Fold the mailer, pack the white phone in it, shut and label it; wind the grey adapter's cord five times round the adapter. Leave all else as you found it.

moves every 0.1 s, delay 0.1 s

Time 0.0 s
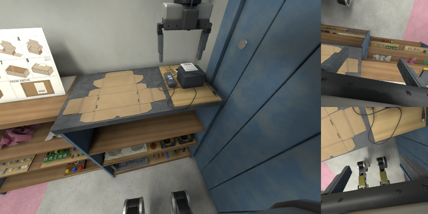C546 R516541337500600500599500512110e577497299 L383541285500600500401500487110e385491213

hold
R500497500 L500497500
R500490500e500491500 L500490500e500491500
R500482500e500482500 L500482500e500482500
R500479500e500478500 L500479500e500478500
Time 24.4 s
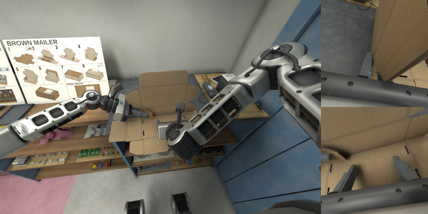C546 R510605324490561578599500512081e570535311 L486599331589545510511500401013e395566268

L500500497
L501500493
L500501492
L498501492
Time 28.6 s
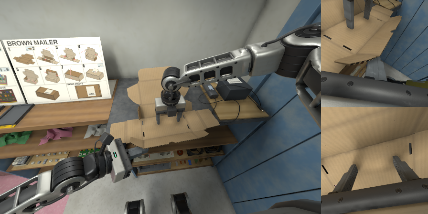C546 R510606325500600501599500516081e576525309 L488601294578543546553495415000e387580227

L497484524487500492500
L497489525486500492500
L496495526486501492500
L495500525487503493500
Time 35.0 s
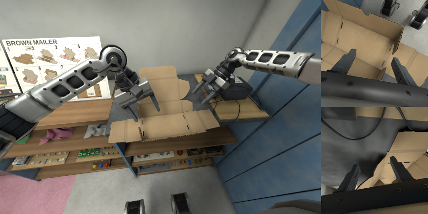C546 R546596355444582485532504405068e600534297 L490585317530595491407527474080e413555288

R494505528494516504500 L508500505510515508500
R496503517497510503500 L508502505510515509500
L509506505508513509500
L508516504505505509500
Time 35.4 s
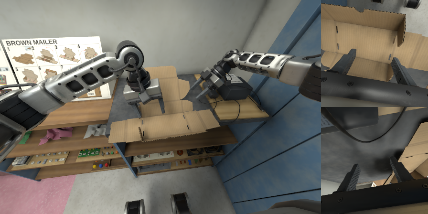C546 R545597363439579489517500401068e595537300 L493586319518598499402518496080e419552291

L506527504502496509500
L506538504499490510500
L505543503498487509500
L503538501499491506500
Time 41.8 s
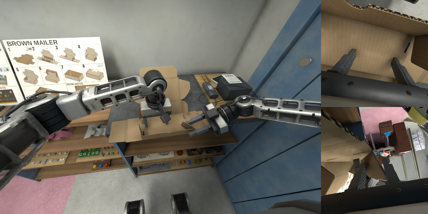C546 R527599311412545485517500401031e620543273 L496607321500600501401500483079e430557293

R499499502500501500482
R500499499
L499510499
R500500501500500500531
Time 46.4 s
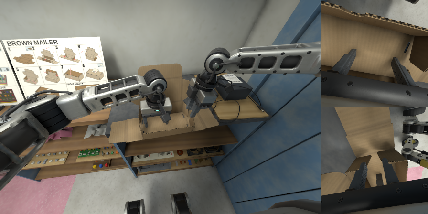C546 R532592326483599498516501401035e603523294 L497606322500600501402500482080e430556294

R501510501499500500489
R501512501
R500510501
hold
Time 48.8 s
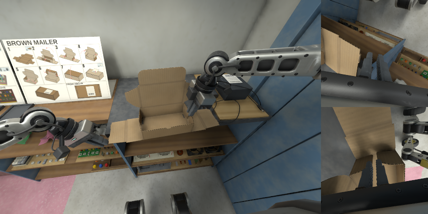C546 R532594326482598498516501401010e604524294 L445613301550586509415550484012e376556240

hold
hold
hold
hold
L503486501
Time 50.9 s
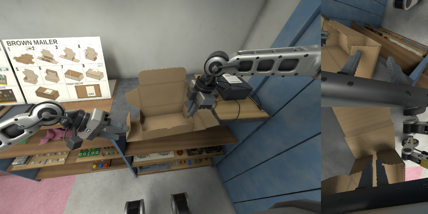C546 R532594326482598498517501401010e604524294 L465599305573567513434574488058e379562244

L513509504502500489504
L515503504502500493500
L515496503501500495487
L514483503500500495500
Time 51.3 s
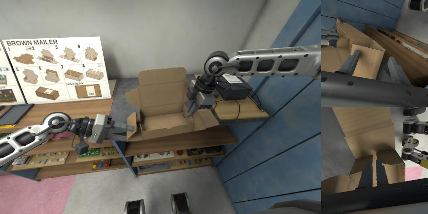C546 R532594326482598498516501401010e604524294 L471601306583554515447584491063e381567241

L512472504500500496500
L515476504499500505500
R500509499 L517485504497500516500
L517493504496500521500
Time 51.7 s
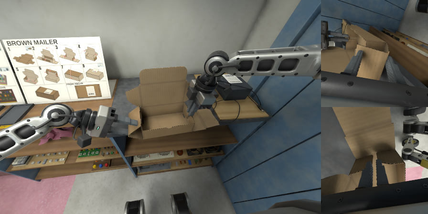C546 R532594327482598498516501401010e604524294 L478591308579560514441580489051e383566250

L516497504496500522500
L515499504496500521497
L514500504496500522497
L512503503496500522500
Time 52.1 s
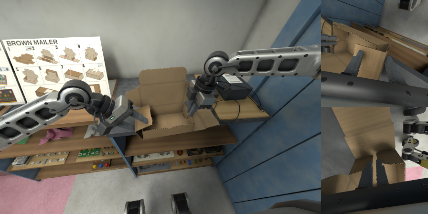C546 R532594326482598498516501401010e603524294 L484590309555583510419556485048e393562269

L510504503496500522497
L505507502496500521500
L500509501496500521491
L497513500496500521500
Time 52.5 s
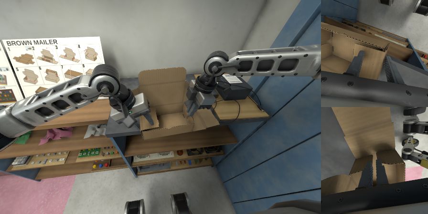C546 R532594326482598498516501401010e603524294 L486593309526597505405526482037e406557283

L496517500496500520493
L494523500497500516500
L493527500498500512500
L495519499
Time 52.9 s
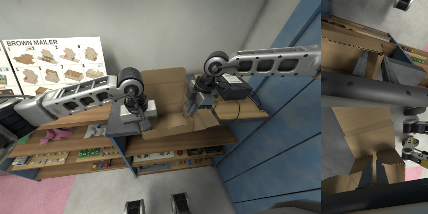C546 R532594326482598498516501401010e603524294 L484601309502600501402502482031e415556288

L497508500499500502469
L494504499
L493503499
L494503499
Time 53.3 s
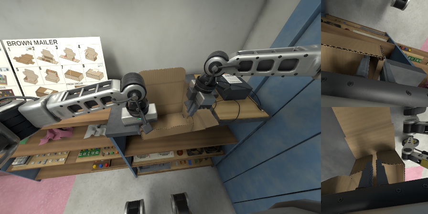C546 R532594327482598498516501401010e603524294 L483602309502600501402502482018e414556288

L495504500
hold
hold
hold
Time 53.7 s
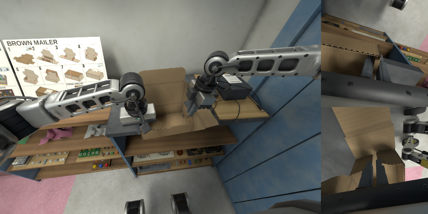C546 R532594327482598498516501401009e603524294 L482602309500600500402500481009e414556288

R505494497
R508480494499499499500 L498504501500501500500
R507480491503493501500 L491504503500503500500
R506490488505487503500 L484504506500505500500
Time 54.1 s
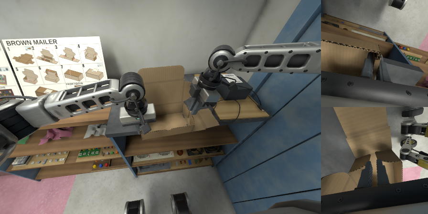C546 R534588324482598498521502402012e607523291 L481602309500600501401500484009e413555287

R507497487506484504500 L480504507499506500500
R507498487506483504500 L479504507499506500500
R506498486506483504500 L479504507499506500500
R506498487505484504500 L479504507500506500500
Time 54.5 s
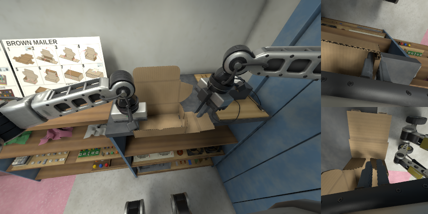C546 R537587318476597502544513411012e614525283 L473602312500600500400500493009e407554284

R507499488505484504500 L480504507500506500500
R508500489506484503500 L481504506500506500500
R509503493506484503500 L487504504
R509507497506484504500
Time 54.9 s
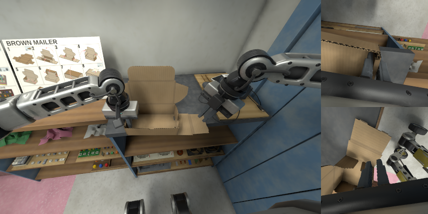C546 R540587313471596504561522424012e618527277 L467602314500600500400500501009e403553282

R510510499505483504500
R511511501505483504500
R511511502506484504500
R511511502506484504500
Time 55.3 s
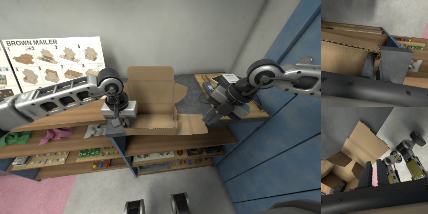C546 R545591313464593504576532444012e622530270 L466602314500600500400500501009e402553282

R511511502506484503500
R511511501506484503500
R511510501506483504500
R512511502506483504500
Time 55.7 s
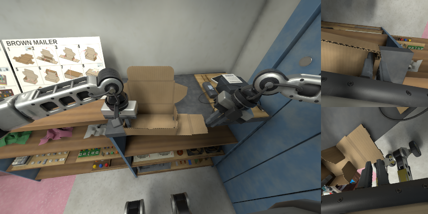C546 R550596313457590503586542470012e625533263 L466602314500600500400500501009e402553282

R511511502506484504500
R510512501506484504500
R510514501506485503500
R508519502505487502500
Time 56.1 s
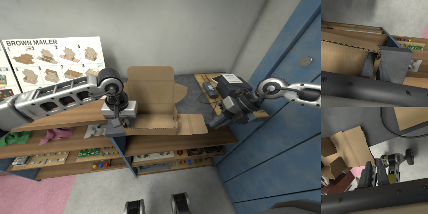C546 R555601314451587500587549495012e626535260 L466602314500600500400500501009e402553282

R505528501503492501500
R501534500501497501500e497502512
R496525500
R493511501
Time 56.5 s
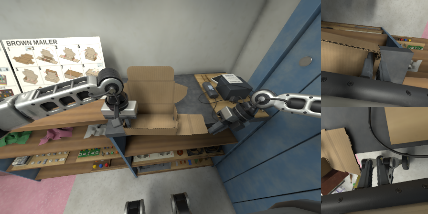C546 R556613314450586498586550503012e625536264 L466602314500600500400500501009e402553282

R494504500
hold
hold
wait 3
R500499501
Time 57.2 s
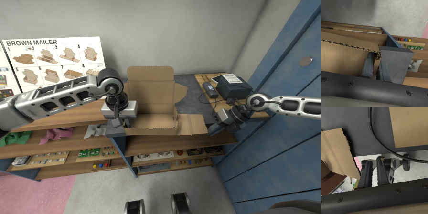C546 R554614314450587498586550503012e624536265 L466602314500600500400500501009e402553282

hold
hold
hold
R497486500
R494472500500500499509
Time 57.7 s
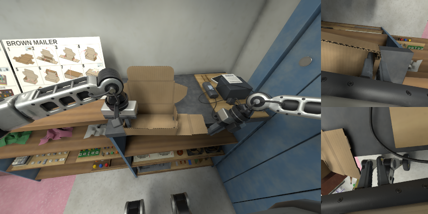C546 R554613314450587498587550503012e625536265 L466602314500600500400500501009e402553282

R494469500500500494500
R493472500500500488533
R490476500500500483500
R488480500500500480540
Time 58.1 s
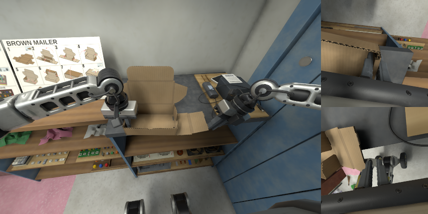C546 R552600314461592499592539503012e623532268 L466602314500600500400500501009e402553282

R481483499500499485533
R475487499500499493509e483488528
R478495499500500506500e495495508
R484502499499500517500
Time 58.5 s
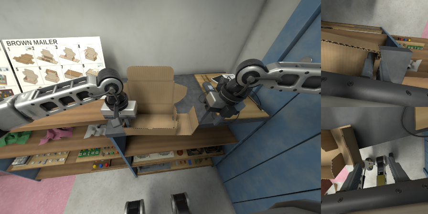C546 R545593314478598499597522503060e618528278 L466602314500600500400500501009e402553282

R489507499499499522500 L500504500500500500500
R489508499499499524500
R489510500499500524500
R489511500499500523500
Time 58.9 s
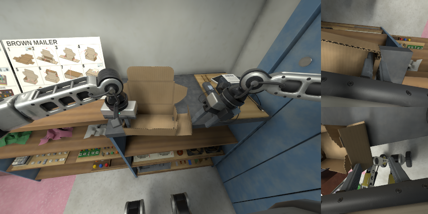C546 R539595313450587498587550503060e622532271 L466602314500600500400500502009e402553282

R489511500499500523500
R489511500499500522503
R491509500500500515500
R491506500501500508500e499511500
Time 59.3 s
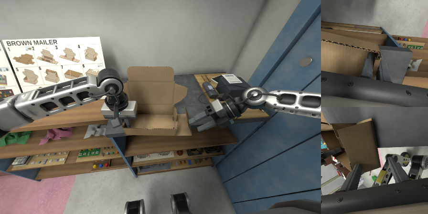C546 R534600313424564497564577501063e624538268 L466602314500600500400500502009e402553282

R491505500500499506500e499517499
R490503499499499505500e498519499
R487499499500500504500e497514501
R486489499500500505487
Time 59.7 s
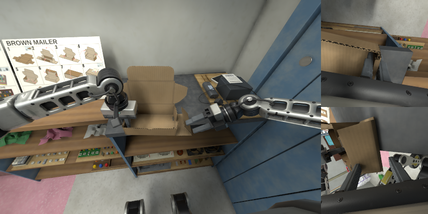C546 R531602313417556497556583502063e623544267 L466602314500600500400500502009e402552282

R487476500500500506500
R487473501500500500500
R484480500500499488500
R482489500500500481500
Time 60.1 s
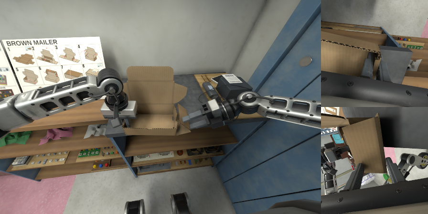C546 R524593313416554497554584502051e622543270 L466602314500600500400500501009e402553282

R483495500501500479500
R484498500501500478500
R485500500500500478500
R487502500500500478500e471488537
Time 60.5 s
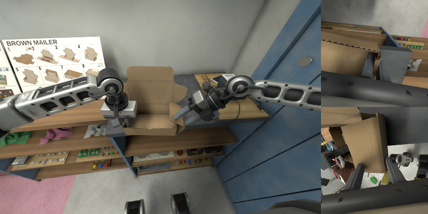C546 R517590313437578498578563503050e614540284 L466602314499600500400499501009e402553282

R489503500501500478500e468484536
R493505500501501478495
R498508500501500478500
R501511501501500478488
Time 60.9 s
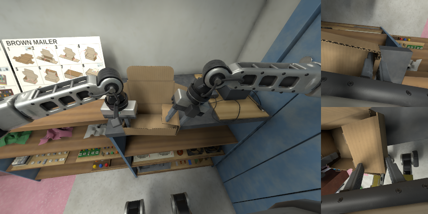C546 R513592313466594499594534503046e600533298 L466602314499600500400499501009e402552282

R503514501501500479500
R505520501500500482493
R507527500500500486500
R507525500500500491500
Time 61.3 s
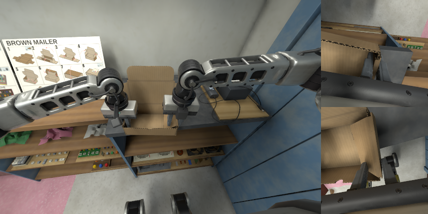C546 R514597313492600500600508503030e590532304 L466602315499600500400499501009e402552282

hold
R503503501500500499470
R505499500
R506499500
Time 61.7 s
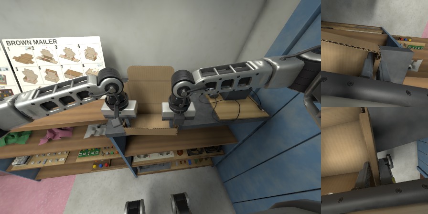C546 R516603313500600500600500503013e586534306 L466602314500600500400500501009e402552282

hold
hold
hold
R498500521500495500504 L493504516500497500504
